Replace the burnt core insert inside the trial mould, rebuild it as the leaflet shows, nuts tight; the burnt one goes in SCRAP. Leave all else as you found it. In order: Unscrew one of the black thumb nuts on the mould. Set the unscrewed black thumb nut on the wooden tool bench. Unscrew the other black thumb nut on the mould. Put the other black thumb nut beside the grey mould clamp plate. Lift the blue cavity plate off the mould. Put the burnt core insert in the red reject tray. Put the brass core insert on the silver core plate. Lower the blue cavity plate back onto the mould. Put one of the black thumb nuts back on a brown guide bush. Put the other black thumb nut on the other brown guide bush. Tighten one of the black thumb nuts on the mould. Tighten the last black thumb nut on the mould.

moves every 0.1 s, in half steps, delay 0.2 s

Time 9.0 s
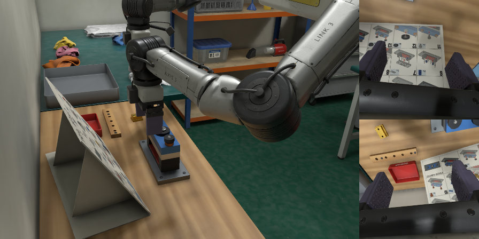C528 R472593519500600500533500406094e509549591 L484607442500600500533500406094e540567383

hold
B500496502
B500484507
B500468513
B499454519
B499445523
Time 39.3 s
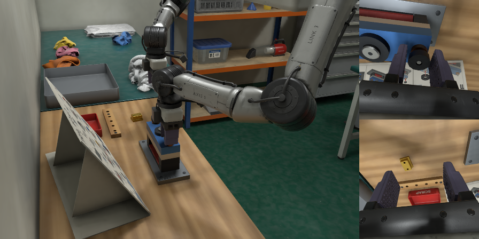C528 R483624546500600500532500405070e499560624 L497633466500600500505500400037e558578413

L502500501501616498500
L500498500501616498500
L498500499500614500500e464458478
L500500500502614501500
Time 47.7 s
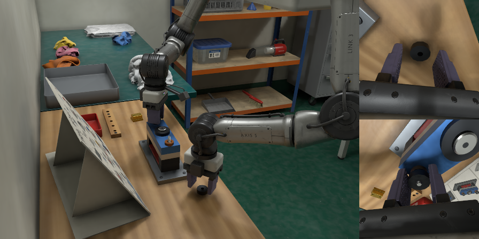C528 R485634499500600499492499400031e501586579 L520655442500600500584500446050e592585411

R501500503502386501500 L491460491500536500500
R500500504502386501500 L492462489500536500500
R500500504502386501500 L492464489500538500500e483476467
R498500504502388501500 L491466491501538498500
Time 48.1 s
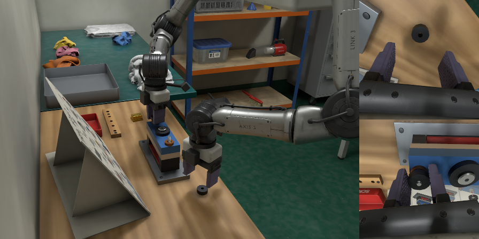C528 R485634498500600499568500427031e489579580 L518646439500600500568500426079e590581405

R498500504502388501500 L491466491501538498500
R498500504502388501500 L493466492500538500500
R497500505502386501500 L491466491500536500500
R496500505502386501500 L489466490500536500500
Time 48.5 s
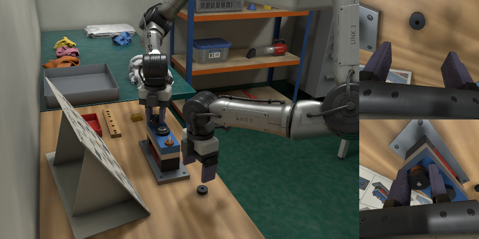C528 R485634498500600499600500499031e480571579 L516639437500600500545500410080e587576399

R496500505502388501500 L489464490500538500500
R496500503501388503500e461458483 L490460488500538500500
R495500502499386502500 L487458489500536500500
R495500502500386500500 L488458488500532500500
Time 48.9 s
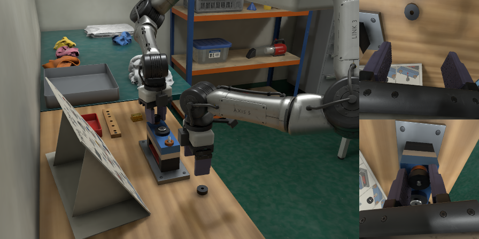C528 R485634498500600500569500572031e472564576 L514631435500600500519500402080e584572394

R495500502499388502500 L488462488500526500500
R495500502499388502500 L491474491500516500500
R496500500499386502500
R496500500499386502500
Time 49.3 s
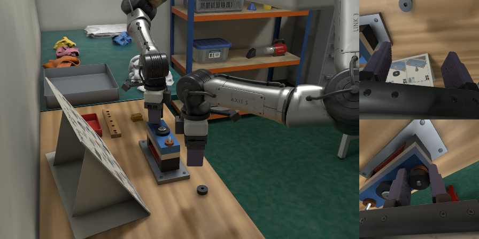C528 R485634498500600500494500600031e466556572 L512623432500600500500500400080e581567390

R496500500499388502500
R496500500499388502500
R496500500499386502500
R496500498500386500500
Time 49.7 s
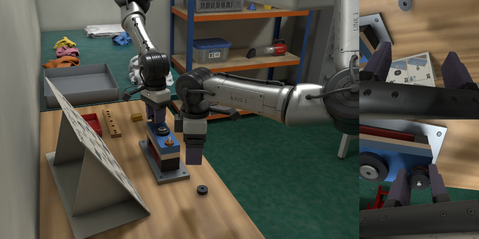C528 R485634498500600500423500564031e461549566 L512623432500600500499500400080e581567390

R498500499500392500500
R498500499500420500500
R498500499500450500510
R498500499500478500506
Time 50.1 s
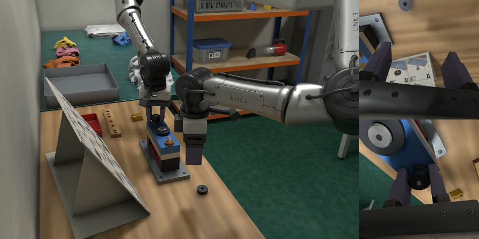C528 R485634498500600500400500496031e457542560 L512623432500600500499500400080e581567390

hold
hold
R498500499500500500500
hold
hold
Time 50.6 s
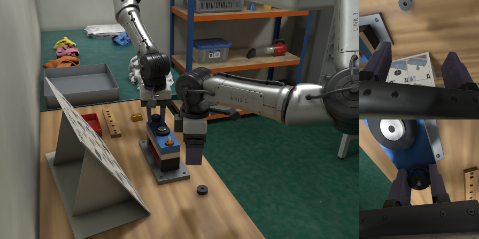C528 R485634498500600500401500486031e457541559 L512623432500600500500500400080e581567390

hold
R500500500500508500500
R500500500500544500500
R500500500500584500500
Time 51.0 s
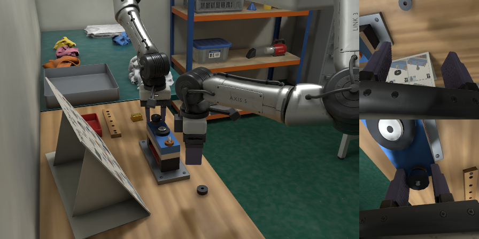C528 R485634498500600500401500486037e457541559 L512623432500600500500500400080e581567390

R502500501500606500500
R502500501500612500500
R500500500500612500500
R500502500499610502500
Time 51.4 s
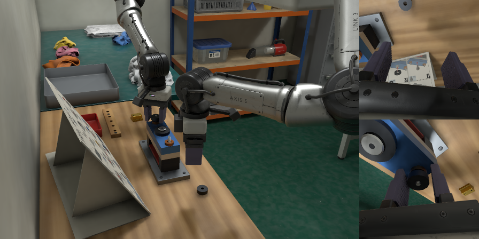C528 R485633498500600500411500545037e460548566 L512623432500600500500500400080e581567390

R500502500500610500500e521532521
R502500501500610500500
R500500500500610500500
R500500500500610500500
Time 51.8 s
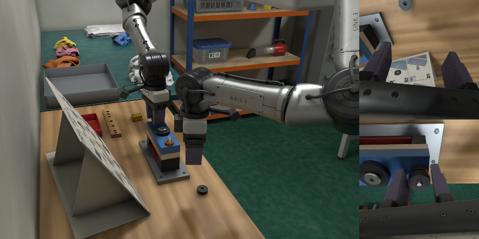C528 R485634498500600500471500596037e465555571 L512623432500600500500500400080e581567390

R500502500500612500500
R500500500502612501500
R500500500500612500500
R500500500500610500500
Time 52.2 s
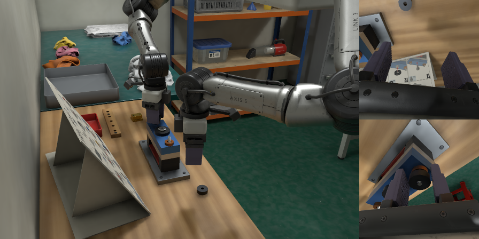C528 R485634498500600500549500587037e471563575 L512623432500600500500500400080e581567390

R501502503500610500500
R500500500500610500500e532532511
R501500498500610500500
R498500499500610500500
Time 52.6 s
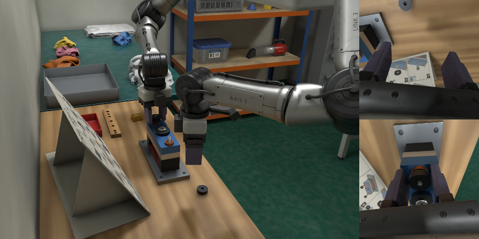C528 R485634499500600500597500525037e478570578 L512623432500600500500500400080e581567390

R502502501500612500500
R502500501502612501500
R501500498502610501500
R498500499499610502500e544532501
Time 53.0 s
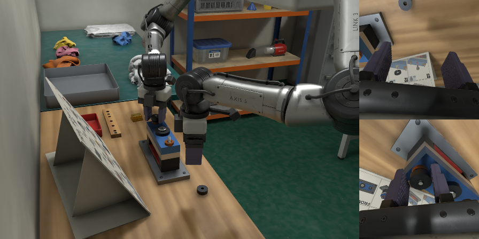C528 R485634499500600500585500447037e487577580 L512623432500600500500500400080e581567390

R500500500499610502500
R501500503500610500500
R503500499500610500500
R501502498500612500500 L500500500
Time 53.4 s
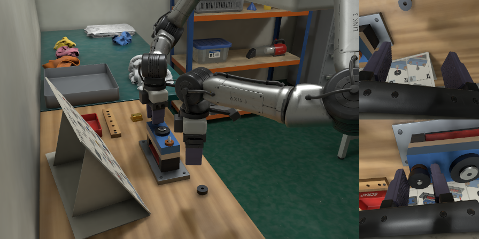C528 R485633499500600500521500402037e497584579 L512623433500600500499500400080e581567390

R500500500500612500500e561528485
R499500502500604500483
R500500500501578503500
R501502498502548501500
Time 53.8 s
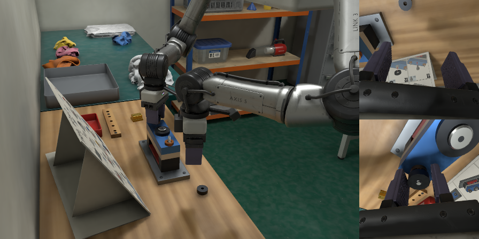C528 R485634499500600500444500417037e510591576 L512623432500600500500500400080e581567390

R500500500500522500500
hold
hold
hold
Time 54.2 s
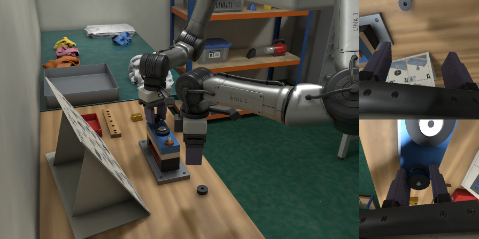C528 R485634499500600500421500438029e515592575 L512623432500600500500500400080e581567390

hold
R497500501499456502500
R498500499499410502500e440476522
R498500499499390502500
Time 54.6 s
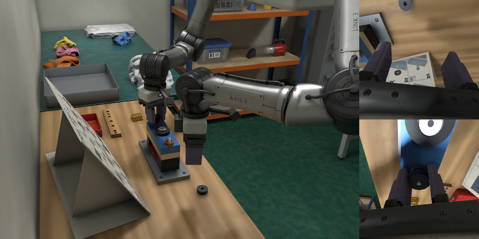C528 R485634499500600500429500430029e513592575 L512623432500600500500500400080e581567390

R498500499499388502500
R498500499500388500500
R500500500500388500500
R500500500500388500500e438462508
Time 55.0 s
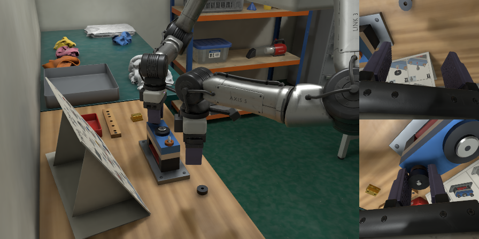C528 R485634499500600500500500400029e499585579 L512623433500600500500500400080e581567390

R499500502500388500500
R499500502500388500500
R499500502500388500500
R499500502500388500500
